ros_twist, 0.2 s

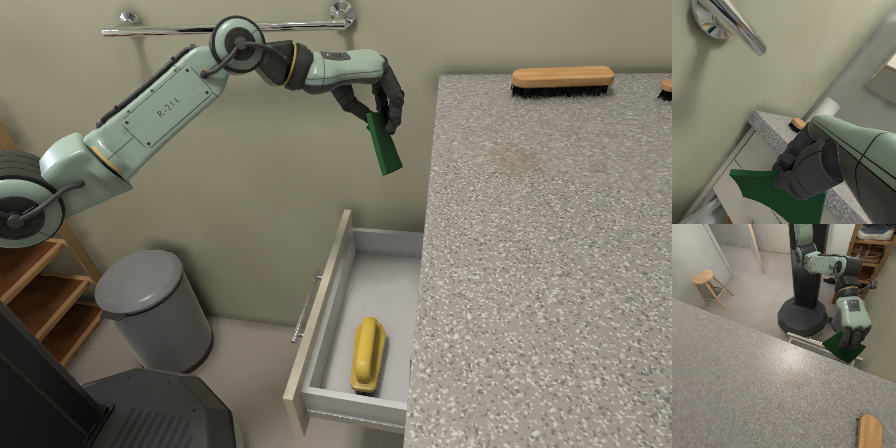R 590 436 901, 39 18 -91, 82 38 42, 0, tips 19 49 148, 28 62 151, 7 62 152, -16 58 146. Camera 688 -217 1231, -22 73 -64, 97 22 -9

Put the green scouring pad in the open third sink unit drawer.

twist: {linear: {x: 0.001, y: 0.001, z: -0.111}, angular: {x: 0.00, y: 0.00, z: 0.00}}
gripper: {position: 0.000}
thumb: {thumb_x: 0.000, thumb_y: 0.000, thumb_z: 0.000}
index: {index_x: 0.000, index_y: 0.000, index_z: 0.000}
middle: {middle_x: 0.000, middle_y: 0.000, middle_z: 0.000}
ring: {ring_x: 0.000, ring_y: 0.000, ring_z: 0.000}
